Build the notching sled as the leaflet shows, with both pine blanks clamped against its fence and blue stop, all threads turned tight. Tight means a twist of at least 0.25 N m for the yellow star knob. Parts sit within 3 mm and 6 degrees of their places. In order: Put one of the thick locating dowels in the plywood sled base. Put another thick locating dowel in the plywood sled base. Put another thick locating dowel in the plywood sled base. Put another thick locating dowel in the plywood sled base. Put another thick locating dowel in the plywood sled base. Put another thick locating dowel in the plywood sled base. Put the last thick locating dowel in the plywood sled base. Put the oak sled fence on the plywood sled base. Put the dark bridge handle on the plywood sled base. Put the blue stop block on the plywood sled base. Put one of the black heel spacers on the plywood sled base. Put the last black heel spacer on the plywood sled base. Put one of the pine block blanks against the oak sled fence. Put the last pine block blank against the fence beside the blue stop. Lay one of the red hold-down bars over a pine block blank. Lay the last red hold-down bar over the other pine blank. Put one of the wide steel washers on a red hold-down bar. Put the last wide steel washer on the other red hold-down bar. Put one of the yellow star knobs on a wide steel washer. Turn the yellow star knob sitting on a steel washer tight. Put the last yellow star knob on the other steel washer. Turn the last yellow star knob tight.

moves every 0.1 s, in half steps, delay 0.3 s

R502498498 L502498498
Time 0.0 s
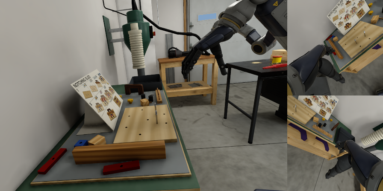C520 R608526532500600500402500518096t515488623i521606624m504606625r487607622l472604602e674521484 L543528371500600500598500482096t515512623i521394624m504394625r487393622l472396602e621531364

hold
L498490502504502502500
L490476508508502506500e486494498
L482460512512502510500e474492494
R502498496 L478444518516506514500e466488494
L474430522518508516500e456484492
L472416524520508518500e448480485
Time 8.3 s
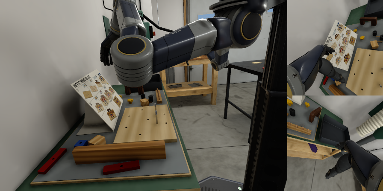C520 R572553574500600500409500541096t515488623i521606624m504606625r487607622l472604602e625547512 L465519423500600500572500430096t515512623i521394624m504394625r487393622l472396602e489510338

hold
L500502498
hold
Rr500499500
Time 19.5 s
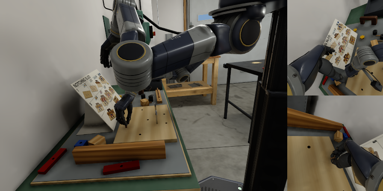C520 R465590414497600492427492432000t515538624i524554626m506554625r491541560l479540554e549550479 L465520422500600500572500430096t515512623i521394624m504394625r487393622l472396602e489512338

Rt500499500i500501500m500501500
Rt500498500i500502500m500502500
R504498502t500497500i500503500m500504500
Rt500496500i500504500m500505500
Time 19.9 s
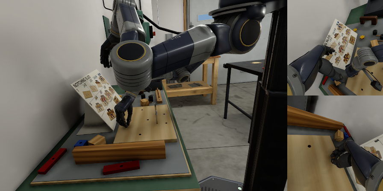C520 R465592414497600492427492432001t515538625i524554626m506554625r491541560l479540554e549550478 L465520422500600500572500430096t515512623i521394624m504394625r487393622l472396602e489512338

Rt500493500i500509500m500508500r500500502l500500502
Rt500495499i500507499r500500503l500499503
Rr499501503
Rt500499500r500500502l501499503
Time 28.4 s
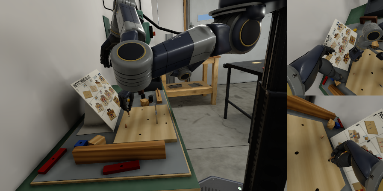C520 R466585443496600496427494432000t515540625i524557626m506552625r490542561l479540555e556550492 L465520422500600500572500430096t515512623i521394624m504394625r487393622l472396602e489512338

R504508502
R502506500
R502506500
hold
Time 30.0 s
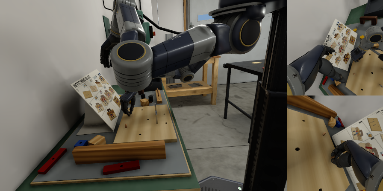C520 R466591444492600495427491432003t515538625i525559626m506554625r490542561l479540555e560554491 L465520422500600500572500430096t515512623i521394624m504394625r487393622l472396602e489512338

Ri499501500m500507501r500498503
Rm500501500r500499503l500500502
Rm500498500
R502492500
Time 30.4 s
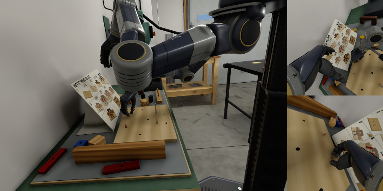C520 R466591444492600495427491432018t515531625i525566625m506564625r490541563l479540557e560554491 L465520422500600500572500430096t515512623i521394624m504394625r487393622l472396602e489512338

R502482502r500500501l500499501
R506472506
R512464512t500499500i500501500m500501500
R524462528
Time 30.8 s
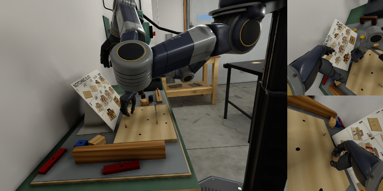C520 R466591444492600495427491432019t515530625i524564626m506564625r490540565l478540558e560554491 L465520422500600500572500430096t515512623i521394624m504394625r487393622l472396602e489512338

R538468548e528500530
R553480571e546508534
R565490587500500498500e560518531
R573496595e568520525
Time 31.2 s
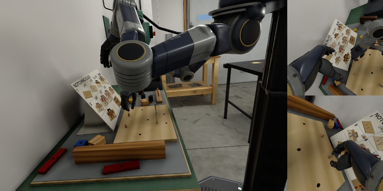C520 R469584447492600495427490432020t515529625i524565626m506565625r490540566l478539559e561553494 L465520422500600500572500430096t515512623i521394624m504394625r487393622l472396602e489512338

R575498599502500498500e568518521
R575500601502500496500e564514517
R577500601e560510515
R575498601
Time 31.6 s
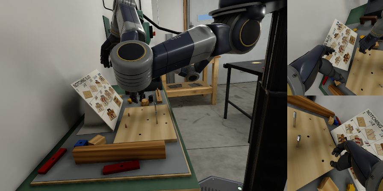C520 R482581465492600495427491432021t515529625i524565626m506565625r490540566l478539559e575557501 L465520422500600500572500430096t515512623i521394624m504394625r487393622l472396602e489512338

R575500599
R571502595502498496500
R567506589
R553510571
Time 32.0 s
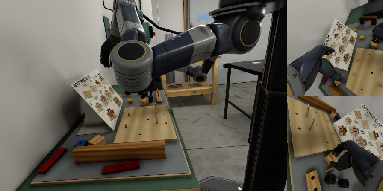C520 R498581488493600495427492432021t515529625i524565626m506565625r490540566l478539559e590560503 L465520422500600500572500430096t515512623i521394624m504394625r487393622l472396602e489512338

R538512548e522494508
R522512528500500498500
R510512512
R504506502
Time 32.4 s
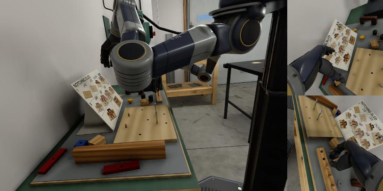C520 R513582507494600496427493432021t515529625i524565626m506565625r490540566l478539559e598561504 L465520422500600500572500430096t515512623i521394624m504394625r487393622l472396602e489512339

hold
hold
hold
hold
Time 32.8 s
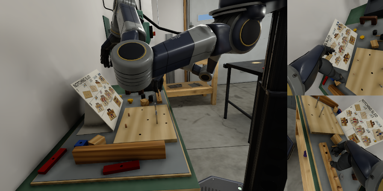C520 R515584511495600496427494432021t515529625i524565626m506565625r490540566l478539559e600560505 L465520422500600500572500430096t515512623i521394624m504394625r487393622l472396602e489512339

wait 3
R500504498
R500510498
R500518498
R502526498t500503500i500497500m500497500
R502524498t500505498i500497499m500498499r500500499l501500500
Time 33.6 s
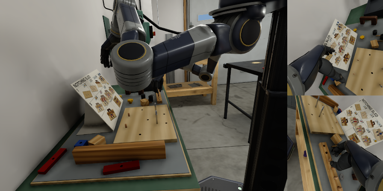C520 R515585511495600496427494432021t515529625i524565626m506565625r490540566l478539559e600560505 L465520422500600500572500430096t515512623i521394624m504394625r487393622l472396602e489512339

R502514500t500504500i500496500m500497500r501500500
R502506498t500504500i500495500m500496500r500500501
R502502498r500500501
Rt500504500i500494500m500495500
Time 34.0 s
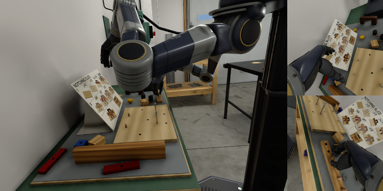C520 R515590511495600496427494432015t515533624i524562625m506563625r490540566l479539559e601562503 L465520422500600500572500430096t515512623i521394624m504394625r487393622l472396602e489512339

Rt500504500i500494500m500495500
Rt500504500i500494500
Rt500504500i500495500m500495500
Rt500503499i499498499m500499499r500500499
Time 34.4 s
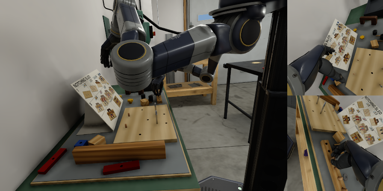C520 R515591511495600496427494432006t515536624i524557626m506558625r490540567l479539559e601562502 L465520422500600500572500430096t515512623i521394624m504394625r487393622l472396602e489512339

Rt500505498i499498499m500499499r500500497l500501498
R502492500l500500497
R502482498t501507498i499496499m500496499r500500497
R500466498m500495499r500500497l500500498
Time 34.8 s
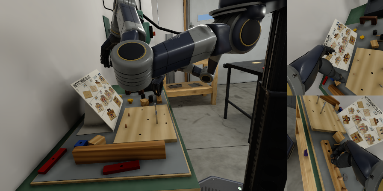C520 R515591511495600496427494432002t515537625i524553626m506556625r490540566l479539559e601562502 L465520422500600500572500430096t515512623i521394624m504394625r487393622l472396602e489512339

R500454494
R496452480
R490456462r500501498l500501499
R483468434
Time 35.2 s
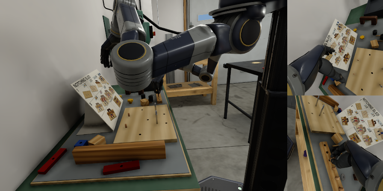C520 R515586511495600496427494432001t515538624i524553626m506555626r490540562l479539556e600561504 L465520422500600500572500430096t515512623i521394624m504394625r487393622l472396602e489512339

R475480408e482508490
R469492388e478510484
R467498378e472512480
R467498374
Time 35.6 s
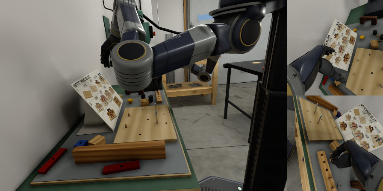C520 R512577500495600496427494432001t515538624i524552626m507555626r490541560l478540555e598560504 L465520422500600500572500430096t515512623i521394624m504394625r487393622l472396602e489512339

R467500374
R465500376
R465500376
R467498376
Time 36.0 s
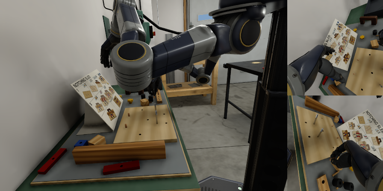C520 R504577473496600496427494432001t515538624i524552626m507555626r490541560l478540555e592563500 L465520422500600500572500430096t515512623i521394624m504394625r487393622l472396602e489512339

R467498376e432484483
R465500376e426478479
R465500378
R467500378
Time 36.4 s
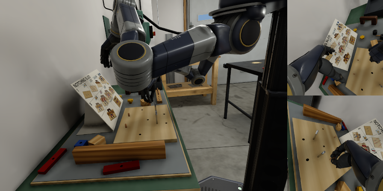C520 R496577444496600496427495432001t515538624i524552626m507555626r490541560l478540555e580562495 L465520422500600500572500430096t515512623i521394624m504394625r487393622l472396602e489512339

R467500378
R467506388
R471516402
R479526428e466484458
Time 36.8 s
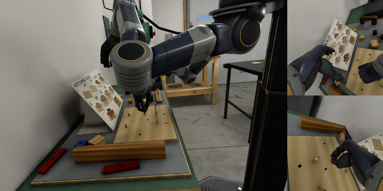C520 R488577417496600496427495432001t515538624i524552626m507555626r490541560l478540555e562557488 L465520422500600500572500430096t515512623i521394624m504394625r487393622l472396602e489512339

R486530454
R494526482
R500520498
R502510502
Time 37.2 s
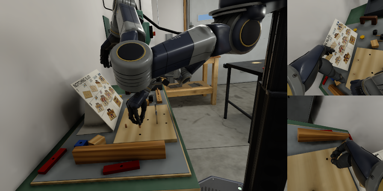C520 R482582395496600496427495432001t515538624i524553626m507555626r490541560l478540555e550552475 L464520422500600500572500430096t515512623i521394624m504394625r487393622l472396602e489511339

hold
hold
hold
hold
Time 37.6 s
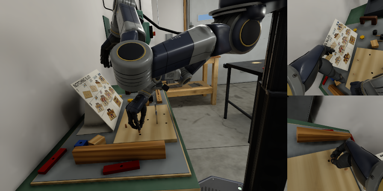C520 R482585395495600496427494432001t515538624i524553626m507555626r490541560l478540555e551553474 L465520422500600500572500430096t515512623i521394624m504394625r487393622l472396602e489511339

hold
hold
R502498502
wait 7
R506508504496500502500
R508516504494500506500
R508514504
R504508502
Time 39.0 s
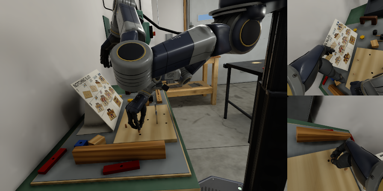C520 R482585395495600496427494432001t515538624i524553626m507555626r490541560l478540555e551553474 L465520422500600500572500430096t515512623i521394624m504394625r487393622l472396602e489512339

R502506500
R502506500
R504504500
hold
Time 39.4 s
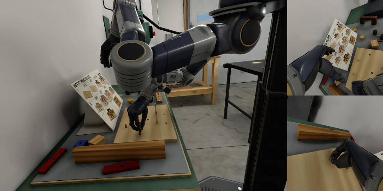C520 R482588396493600493427490432001t515538624i524553626m507555626r490541560l478540555e554556475 L465520422500600500572500430096t515512623i521394624m504394625r487393622l472396602e489512339

hold
R502498502
R502500502
R502506502
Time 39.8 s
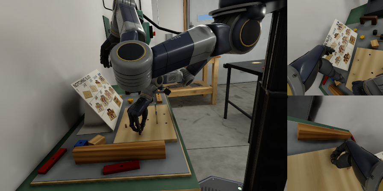C520 R482589395493600494427490432001t515538624i524553626m507555626r490541560l478540555e554556475 L464520422500600500572500430096t515512623i521394624m504394625r487393622l472396602e489512339

R502512500t501504499i500498499
R502510500t500501500i500499500m500499500
Rt500499500i500501500m500501500
Rt500498500i500502500m500503500
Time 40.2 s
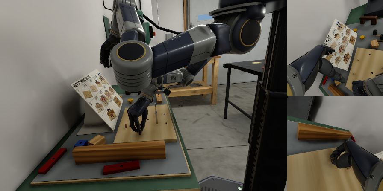C520 R482590396493600493427490432001t515538624i524553626m507555626r490541560l478540555e555556475 L465520422500600500572500430096t515512623i521394624m504394625r487393622l472396602e489512339

Rt500497500i500505501m500504500
Rt500496500i500505500m500505500
Rt500493500i499510500m500507500r500500502l500500502
Rt500496500i499507499l501499503
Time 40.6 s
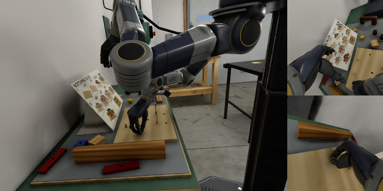C520 R482591395493600493427490432004t515536625i524554626m506556626r490541560l478540555e555557475 L465520422500600500572500430096t515512623i521394624m504394625r487393622l472396602e489512339

Ri500505499m500503499
Rr500500502l501499503
Rl500500502
Rr500500502l500500502
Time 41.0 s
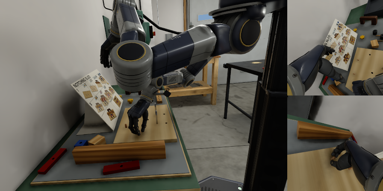C520 R482592396493600493427490432018t515530625i523563626m507564626r490541562l478540556e555557475 L465520422500600500572500430096t515512623i521394624m504394625r487393622l472396602e489512339

Rr500500502
R504490500
R504482502
R504470508r500499501
R506460516t500499499i500501500
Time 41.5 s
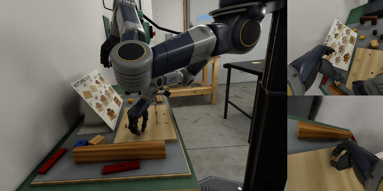C520 R482592396493600493427490432019t515530625i524564625m507564625r490541564l479539559e555557475 L465520422500600500572500430096t515512623i521394624m504394625r487393622l472396602e489512339

R512462538
R519468562t500499500e520502540
R527480588
R531490610
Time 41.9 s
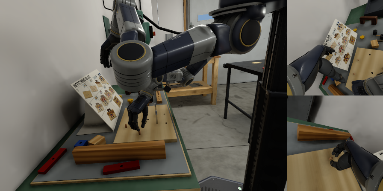C520 R483586397493600493427490432019t515530625i524564625m507564625r490540566l479539560e554556476 L465520422500600500572500430096t515512623i521394624m504394625r487393622l472396602e489512339

R535498620502500498500
R537500622
R537500622e570516537
R535500622e566510533
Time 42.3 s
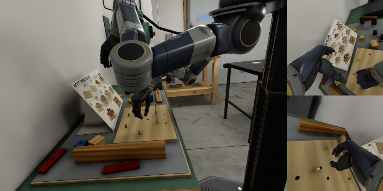C520 R488581416492599493427490432021t515529624i524565625m507564625r490540566l479539560e564559486 L465520422500600500572500430096t515512623i521394624m504394625r487393622l472396602e489512339

R535502624
R535502624502500496500
R535500624
R535500624
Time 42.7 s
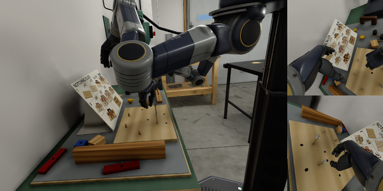C520 R495581443493600494427490432021t515529624i524565625m507564625r490540566l479539560e581564494 L465520422500600500572500430096t515512623i521394624m504394625r487393622l472396602e489512339

R535502622e536490526
R535500624
R535500624502500498500
R535500622
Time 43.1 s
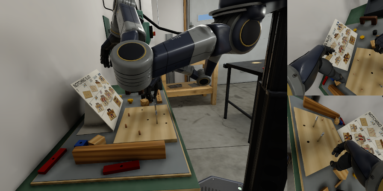C520 R502581471494600494427492432021t515529624i524565625m507564625r490540566l479539560e592565497 L465520422500600500572500430096t515512623i521394624m504394625r487393622l472396602e489512339

R533502616
R531504608
R525508586502500498500e506474532
R519512562
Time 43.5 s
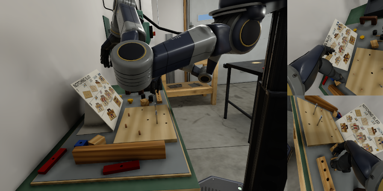C520 R510581498494600495427492432021t515529624i524565625m507564625r490540566l479539560e598561503 L465520422500600500572500430096t515512623i521394624m504394625r487393622l472396602e489512339

R512514536
R504512514
hold
R502500498
